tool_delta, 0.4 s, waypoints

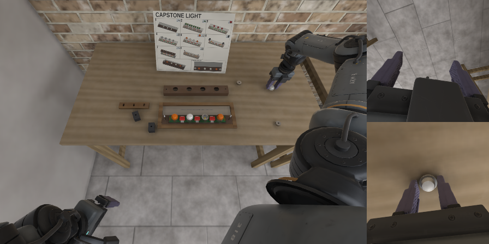R 502 704 587, 0 100 0, 100 0 0, 36. L -216 490 -47, 0 100 0, 45 0 89, 94. Base. Head -52 63. Camera 1567, 0 89 45, 100 0 0

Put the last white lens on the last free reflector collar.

R500500500500501500464 L500500500500500501500 B500500500 E505499
